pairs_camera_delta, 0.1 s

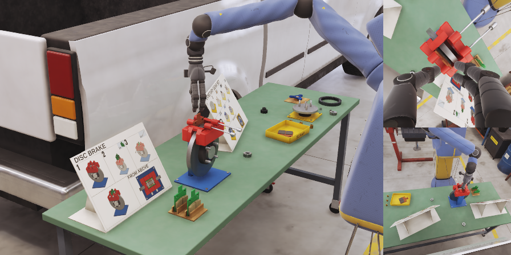R 20 -91 2296, 2 97 25, 21 24 -95, 30, tips 0 -27 177, 15 25 178, -15 25 178. Base. Camera 1125, 0 -92 -38

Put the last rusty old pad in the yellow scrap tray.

position x=+0 y=+9 z=+3 grip=-6 thumb thumb_x=+0 thumb_y=+5 thumb_z=+0 index index_x=+0 index_y=-4 index_z=+0 middle middle_x=+0 middle_y=-4 middle_z=+0 | base forward=+0 left=+0 turn_left=+0.0
